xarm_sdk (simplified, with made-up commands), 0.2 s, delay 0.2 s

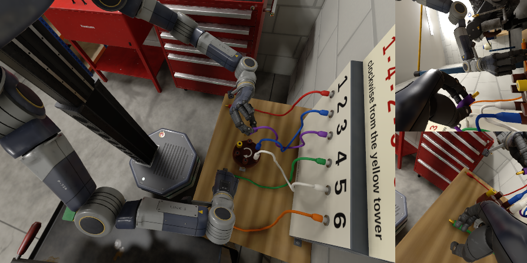R 499 -156 859, -10 8 -99, -4 100 8, 27, tips 15 26 125, 24 68 125, 6 68 126, -10 40 66, -21 39 60. L 564 13 1016, 67 -70 -26, 56 70 -44, 10, tips 17 -34 124, 25 -60 125, 5 -59 124, -10 -43 55, -22 -42 51. Base. Camera 546 -274 1586, -24 37 -90, 95 30 -13
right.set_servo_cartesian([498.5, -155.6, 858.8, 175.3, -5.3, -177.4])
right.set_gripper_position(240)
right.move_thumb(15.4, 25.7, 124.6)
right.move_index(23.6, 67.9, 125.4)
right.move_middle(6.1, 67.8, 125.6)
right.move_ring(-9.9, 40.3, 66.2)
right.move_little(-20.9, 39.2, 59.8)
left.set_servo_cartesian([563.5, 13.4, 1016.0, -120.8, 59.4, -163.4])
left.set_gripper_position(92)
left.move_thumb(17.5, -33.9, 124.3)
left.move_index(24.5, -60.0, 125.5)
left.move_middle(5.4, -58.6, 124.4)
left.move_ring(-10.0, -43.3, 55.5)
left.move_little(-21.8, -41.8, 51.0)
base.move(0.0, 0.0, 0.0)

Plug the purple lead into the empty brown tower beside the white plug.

right.set_servo_cartesian([498.4, -155.6, 858.8, 175.2, -5.3, -177.4])
right.move_thumb(15.5, 25.8, 124.7)
right.move_middle(6.2, 67.8, 125.6)
right.move_ring(-9.9, 40.2, 65.7)
right.move_little(-21.6, 39.0, 59.0)
left.set_servo_cartesian([563.7, -33.0, 1009.1, -124.8, 78.5, -154.9])
left.set_gripper_position(0)
left.move_thumb(15.3, -63.9, 111.2)
left.move_index(20.9, -43.7, 119.4)
left.move_middle(5.1, -47.9, 118.6)
left.move_ring(-10.1, -43.6, 55.3)
left.move_little(-21.4, -41.8, 51.0)
